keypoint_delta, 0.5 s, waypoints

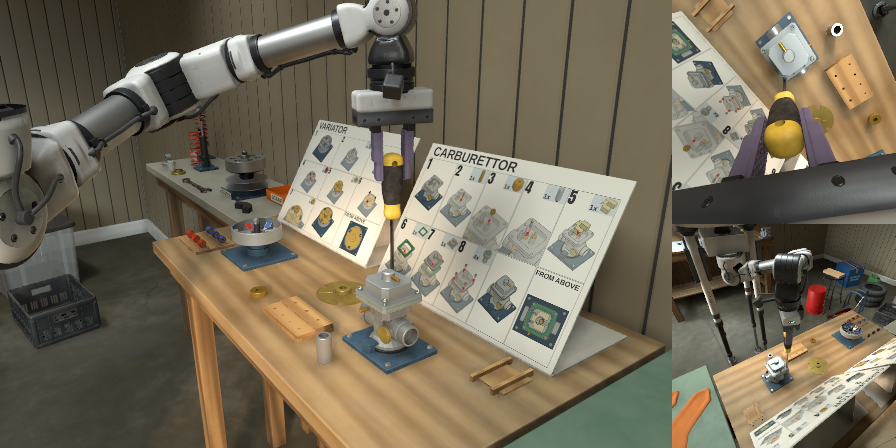R 80 185 801, 1 100 1, -99 1 -15, 31. Base. Camera 462, -1 32 95, 100 3 0

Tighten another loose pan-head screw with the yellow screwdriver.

R501502497471501460525499544 B500500500
